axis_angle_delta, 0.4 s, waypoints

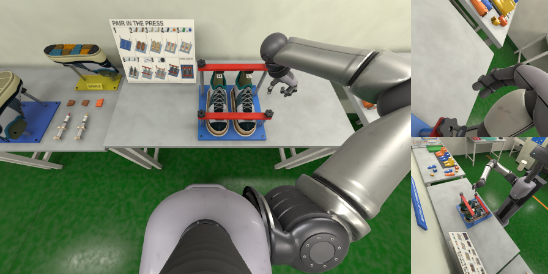R 491 -287 1022, 0 0 -100, -11 -99 0, 50, tips 12 8 104, 20 71 105, 5 71 105, -8 34 55. Base. Head 0 66. Camera 110 -2 1444, 41 0 -91, 0 -100 0

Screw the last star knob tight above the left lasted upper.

position: 0.8 -0.1 0.1; rotation: -0.83 -0.53 0.18 0.1; gripper: 5.1; thumb: 0.0 0.0 0.0; index: 0.0 0.1 0.0; middle: 0.0 0.0 0.0; ring: 0.0 0.0 0.0
base: 0.0 0.0 0.0
head: 0.1 -0.1
